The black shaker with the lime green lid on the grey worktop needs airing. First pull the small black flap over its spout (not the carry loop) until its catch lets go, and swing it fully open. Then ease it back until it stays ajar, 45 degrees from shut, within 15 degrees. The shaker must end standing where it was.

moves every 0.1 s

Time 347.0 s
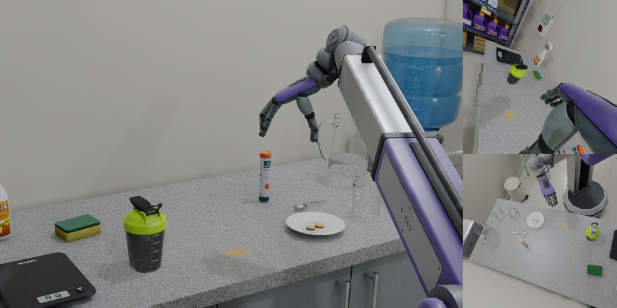C517 R535601617500600500403500522093t515490622i521603619m504605623r487605619l472601598e567560591

R500499499
Rm500499500
Ri498500500m500485501r500493502l500498501
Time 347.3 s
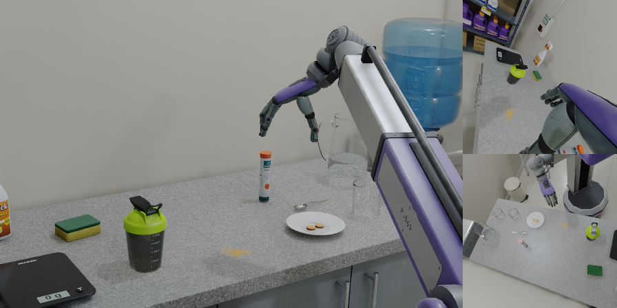C517 R535601617500600499403500522093t515490622i521603619m504604623r487605620l472601598e567560591

Ri496500500m500461494r500464501l501481507
Ri495500500m501442477r501442485l504457503
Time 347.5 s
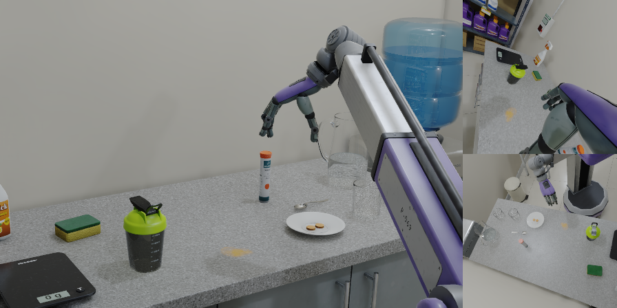C517 R535601617500600499403500522086t515490622i519603619m504579622r487584623l472591603e567560591

Rm502448466r503438464l509439482
Rm502470470r504461461l509451468
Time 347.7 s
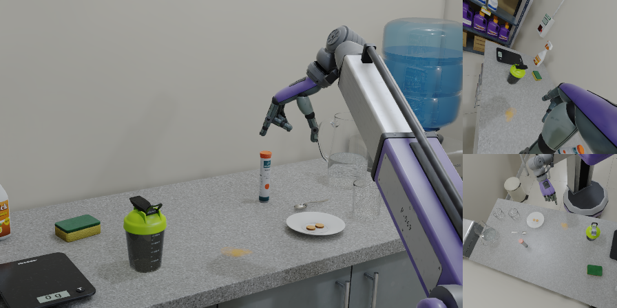C517 R535601617500600499403500522068t515490622i516603619m505542598r490540599l477548596e567560591

Ri499500500m501489483r503483471
Rm501497493r501496487l503492484
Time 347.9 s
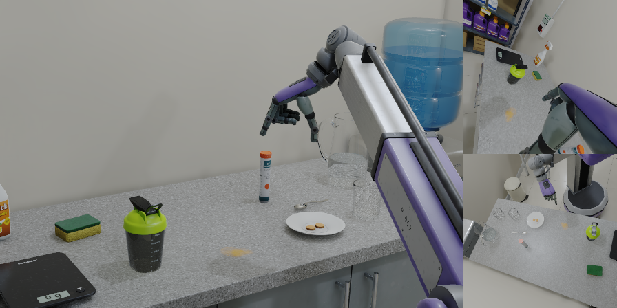C517 R535601617500600499403500522065t515490622i516603619m506537588r491532582l480534575e567560591

Rr500499494l502498494
R492500497499502500500t500504500i500497501l501499497
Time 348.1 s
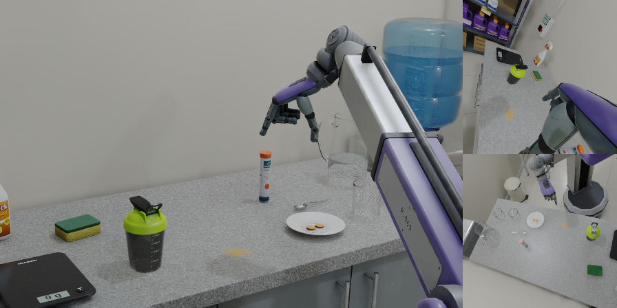C517 R535601617500600499403500523065t515490622i516603619m506537587r491532579l481532572e567560591

R480501494497506501500t500508500i500494502l501500498
R464502491494511502500t500510500i500491503
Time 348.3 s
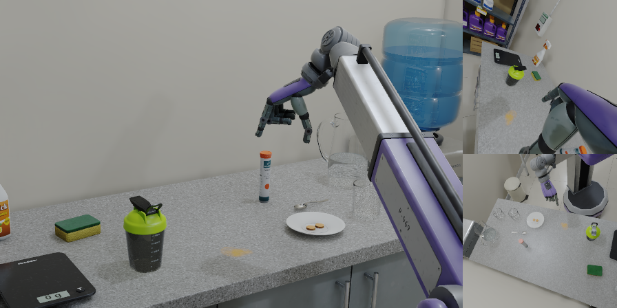C517 R530602615499600497404500527057t515496622i516599620m506537587r491532578l481532571e564560590

R453504489492514503500t500511500i499490503
R447506487491516503500t500511500i499489502
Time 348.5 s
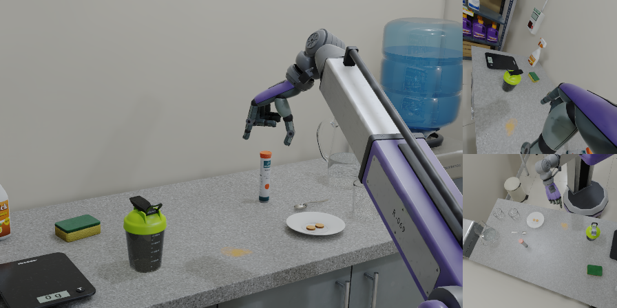C517 R521603613497600491407500537048t515502622i515593622m506537587r491532578l481532571e557561589

R445507486491517504500t500511500i500489502
R446507486491517504500t500510500i500489501
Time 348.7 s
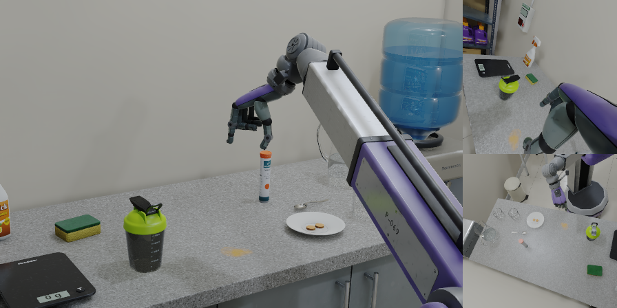C517 R510604610493599485412501547038t515509622i515586623m507537587r491532578l481532571e548563586

R446509487491516504500t500507500i500490501
R446511487490516505500t500506500i500490500
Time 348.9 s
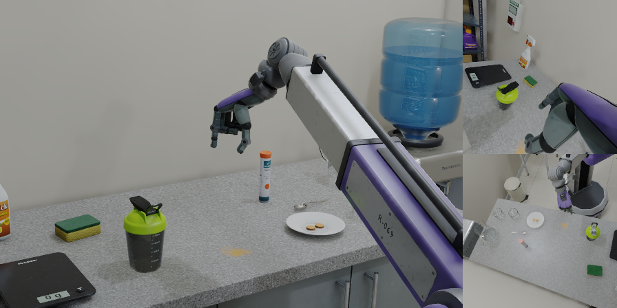C517 R499606608489597479418503557030t515513622i515580623m507537587r491532578l481532571e540565583

R446513487490516505500t500504500i500489500
R447513486490516505500t500505500i500493500
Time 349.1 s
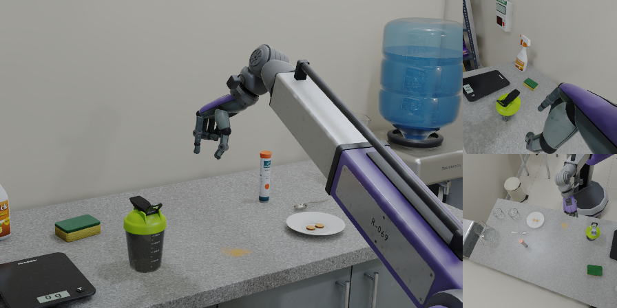C517 R488609605483595474424505565024t515516622i515573623m507537587r491532578l481532571e532568581

R447514486490516505500t500506500i500496500
R448516486490516505500t500508500
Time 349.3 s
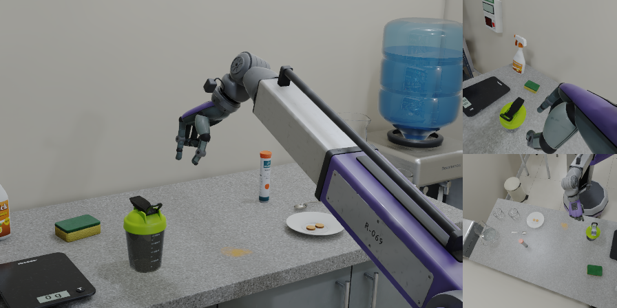C517 R478612602477592469432508573019t515519622i515571623m507537587r491532578l481532571e524571579

R448517487490515505500t500501499i500494499
R449517487490515504500t501513496i502482496m500499497r500499496l502500497
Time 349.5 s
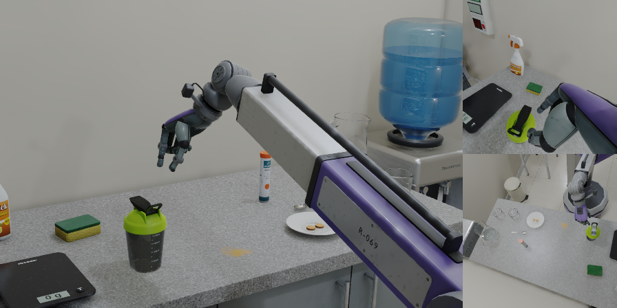C517 R467615600472589465439511578015t515522622i515567623m507537587r491532578l481532571e515574577

R449519487489515504500t500501500i500501500m499500500r500499500l501500500
R458516488491513504500t500502500i500502500
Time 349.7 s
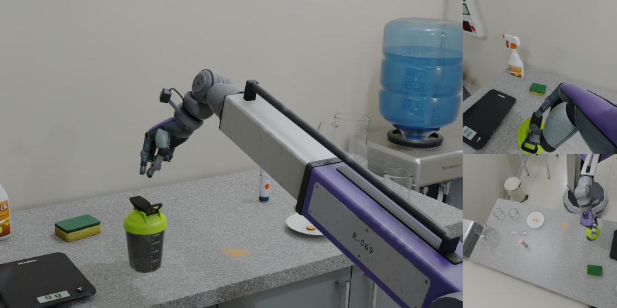C517 R457619597466586462447516583008t516527621i516563622m506536586r491531577l481532570e507578574

R472511492494509503500t501508498i501496499m500499498r500499498l501500499
R486505495497505502500t502519494i503481495m501498496r500499496l502499496
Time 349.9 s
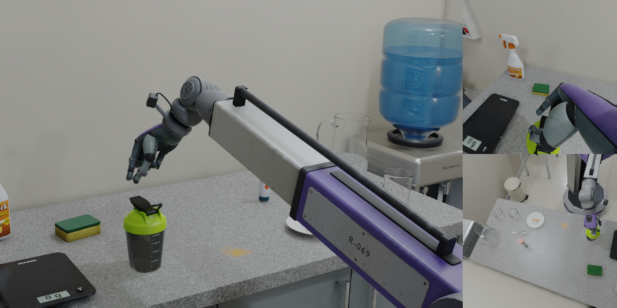C517 R452621596463584460451518585003t516530620i516561621m506536585r491531577l482532569e502581573

Rt501515495i502485496
Rt499491503i498513502m500501503r500501502l500501502
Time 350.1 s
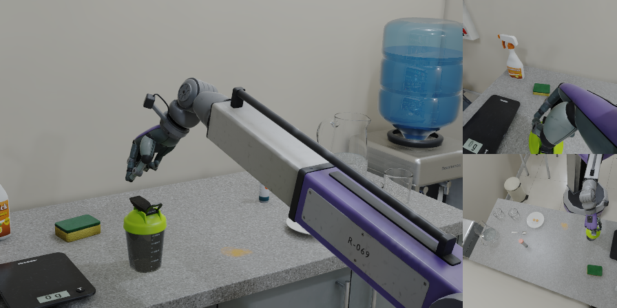C517 R451621595462584460452519586000t517539617i518552619m507535583r491530575l482531566e501581573

Rl500501502
hold
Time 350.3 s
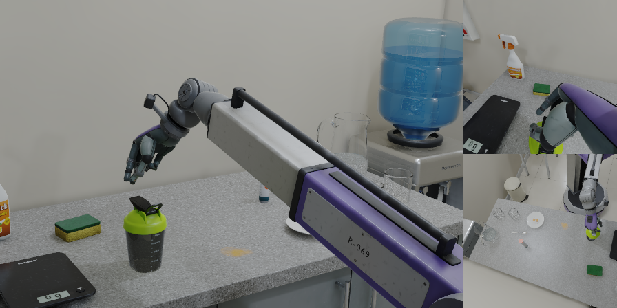C517 R451621595462584460452518586008t515528621i516567622m506536586r491531577l482532569e501581572

Ri499506501l500501502
hold
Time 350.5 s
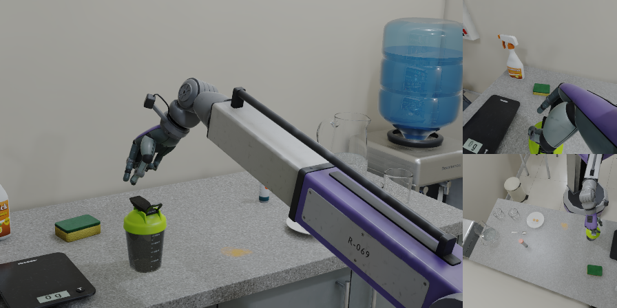C517 R451621595462584461452518586013t515525622i515570623m506536587r491531578l482532570e501581572

R501498499
hold
R501498499
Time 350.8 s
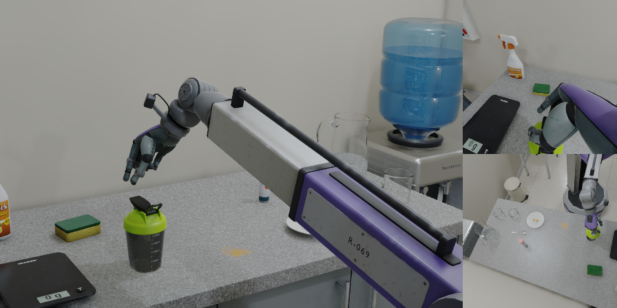C517 R451621595462584461452518586013t515525622i515570623m506536587r491532578l481533570e501581572

hold
hold
R500515496500502500500
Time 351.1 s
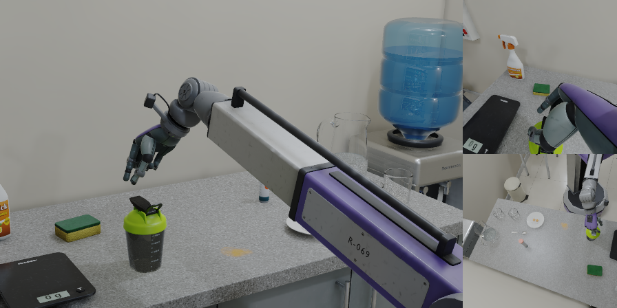C517 R452621595462584461452518586013t515525622i515570623m506536587r491532578l481533570e501581572

R498530494500503500500
R498535495
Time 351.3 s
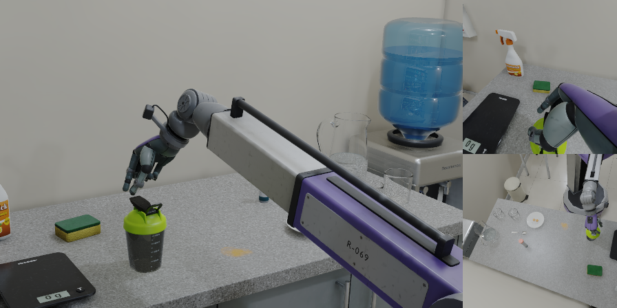C517 R451628594461584461454519587013t515525622i515570623m506536587r491532578l481533570e501586571

R500527498
R504516502
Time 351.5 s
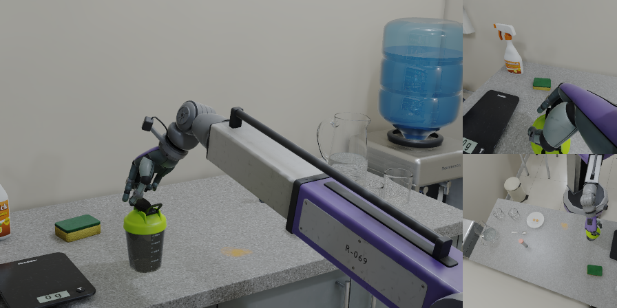C517 R451633594461583461454519587013t515525622i515570623m506536587r491532578l481533570e501591570

R507506504
R509500506
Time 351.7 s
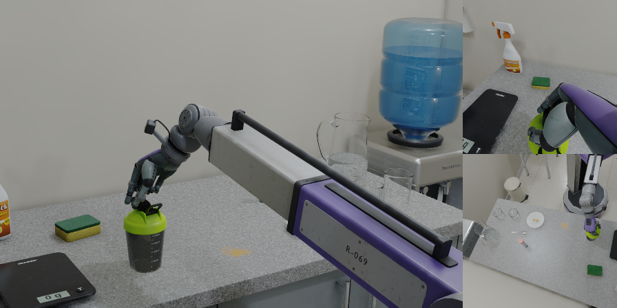C517 R452634595461584461454518587013t515525622i515570623m506536587r491532578l481533570e502593571

R510499506
R510499507
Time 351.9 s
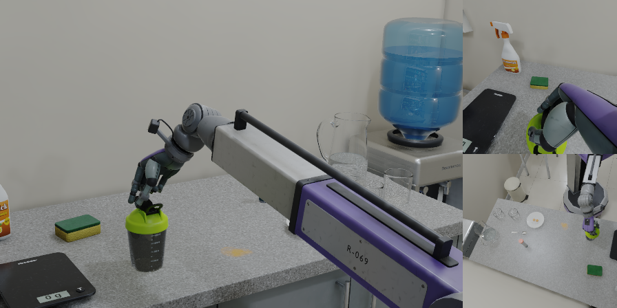C517 R454634596461584461454518587013t515525622i515570623m506536587r491532578l481533570e503593572

R510499507
R510499506
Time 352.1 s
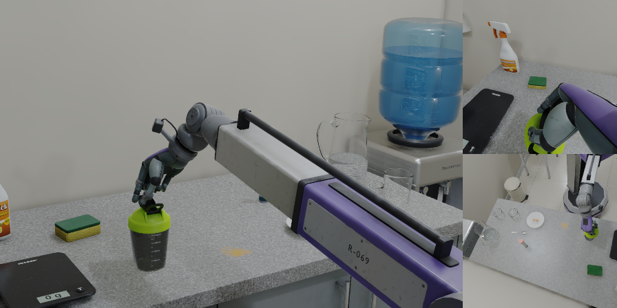C517 R456634598461584462454518587013t515525622i515570623m506536587r491532578l481533570e505593573

R509497505
R505488502
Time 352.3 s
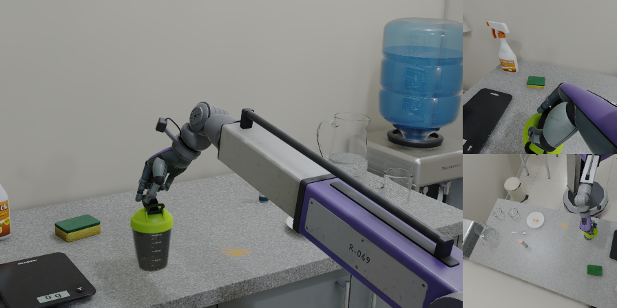C517 R458634599461584461454518587013t515525622i515570623m506536587r491532578l481533570e506593574

R503478501500500501500
R510479507499496506500
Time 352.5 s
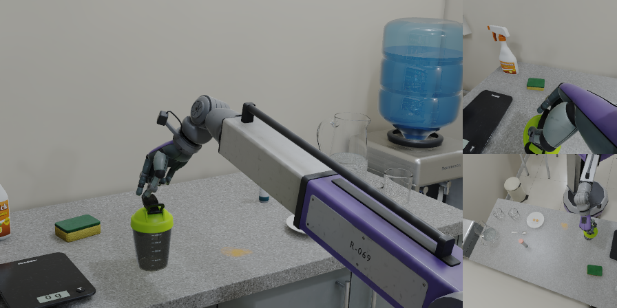C517 R458629599460583461454518587013t515525622i515570623m506536587r491532578l481533570e507590575

R521487517498491511500
R529494524498488514500
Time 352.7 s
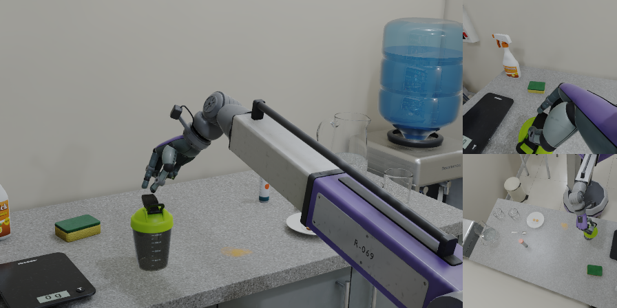C517 R462627603456579457446515583013t515525622i515570623m506536587r491532578l481533570e512589579

R530494525498488515500
R528494524497489515500
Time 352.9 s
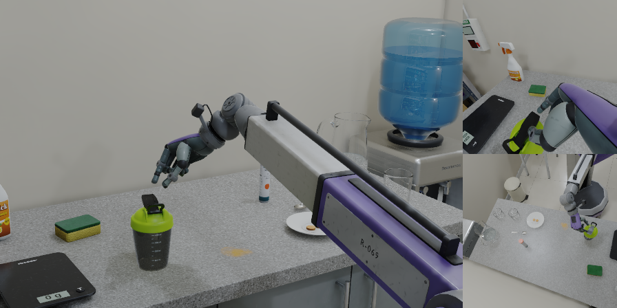C517 R468626608452574452438510578013t515525622i515570623m506536587r491532578l481533570e520591587

R528495525497488514500
R528495525497488514500
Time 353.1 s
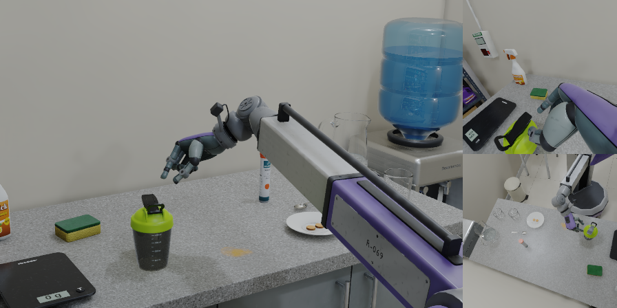C517 R473625613450568447431506573013t515525622i515570623m506536587r491532578l481533570e527594595

R527495523497489514500
R518496514498493509500
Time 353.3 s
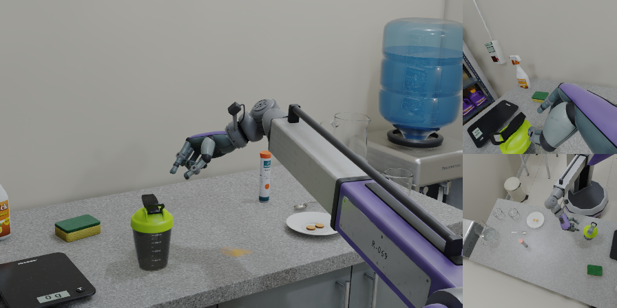C517 R478624617448563442426501567013t515525622i515570623m506536587r491532578l481533570e533597604

R508498505499497504500
hold
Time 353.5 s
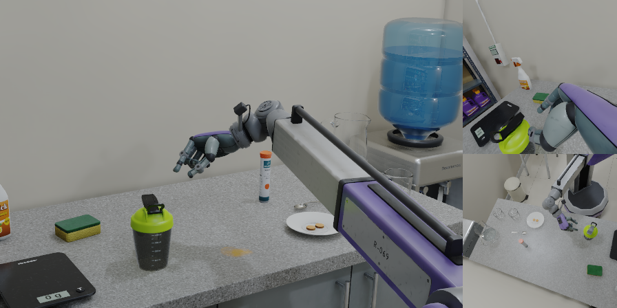C517 R479624618447562441425500566013t515525622i515570623m506536587r491532578l481533570e535598607

hold
R500499499
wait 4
R499499498
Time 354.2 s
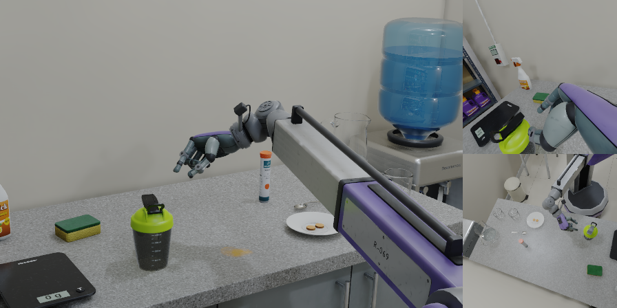C517 R479624618447561441425500567013t515525622i515570623m506536587r491532578l481533570e535598607

hold
hold
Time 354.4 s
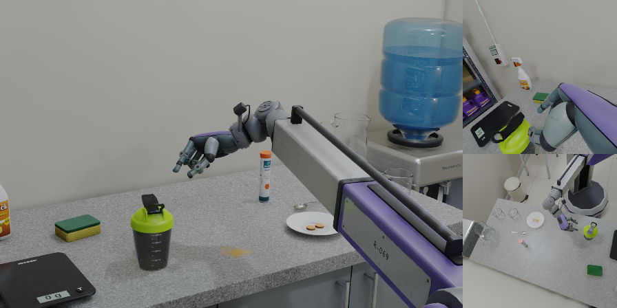C517 R478624618447561441425500567013t515525622i515570623m506536587r491532578l481533570e535598606

R500499499
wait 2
R495509499496501504500
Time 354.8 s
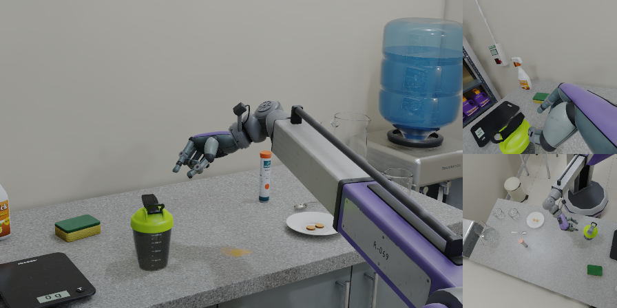C517 R478624617447561441425500567013t515525622i515570623m506536587r491532578l481533570e535598606

R490518499491503508500
R486524499488503510500
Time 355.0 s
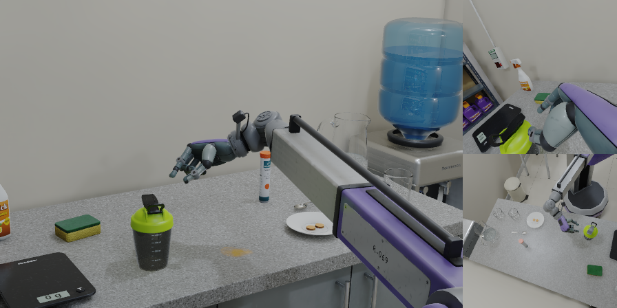C517 R476628617442553438427500568013t515525622i515570623m506536587r491532578l481533570e534604607

R486521498489502510500
R487518496490501509500
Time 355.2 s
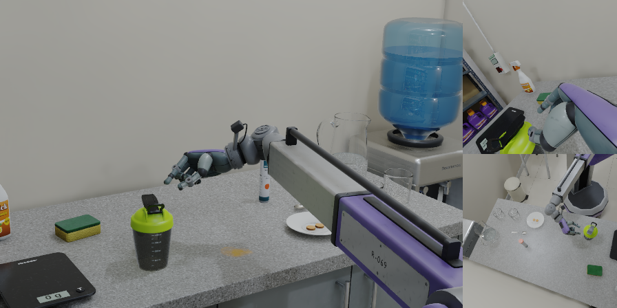C517 R473632617439545435427500569013t515525622i515570623m506536587r491532578l481533570e533611608

R488515494491500509500
R490513491491500509500
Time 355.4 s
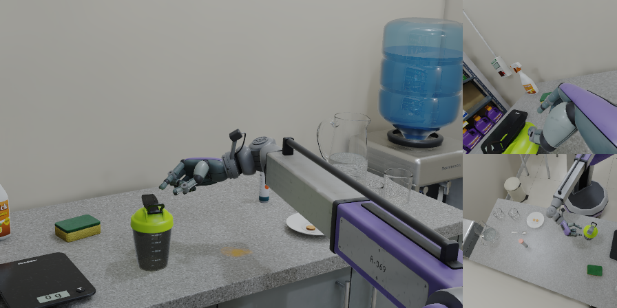C517 R471634616437539433427501569013t515525622i515570623m506536587r491532578l481533570e532617608

R493511490492500507500
R497506492495500504500
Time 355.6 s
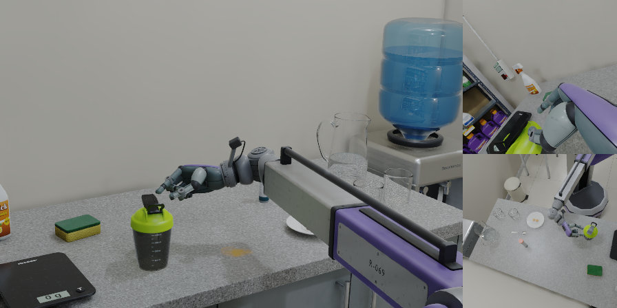C517 R469637614435530431427501569013t515525622i515570623m506536587r491532578l481533570e531623607

hold
hold
